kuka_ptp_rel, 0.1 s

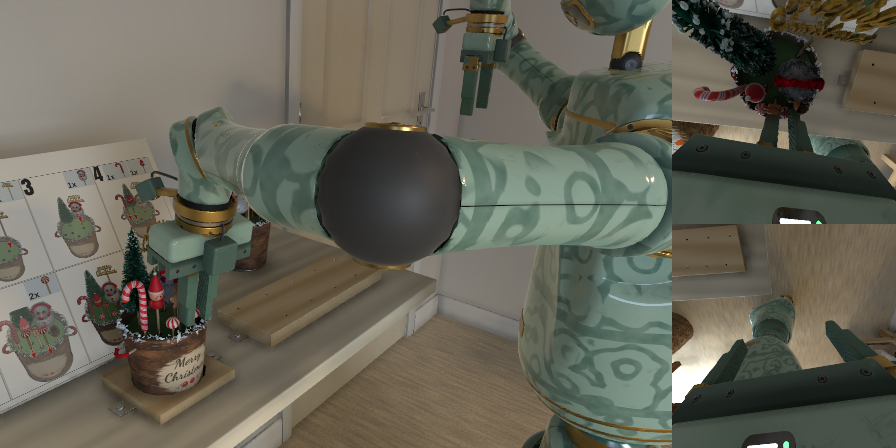R joints 131 56 -70 132 -98 140 -137, 279 -222 1171, 0 0 -100, -17 -99 0, 110. L joints 110 51 -104 96 118 -90 46, 558 279 955, 15 -4 -99, -43 -90 -3, 14. Torso joints 279. Camera 240 799 1289, 25 -91 -34, -96 -29 5

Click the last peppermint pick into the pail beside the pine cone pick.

L: GRIP(0.0)
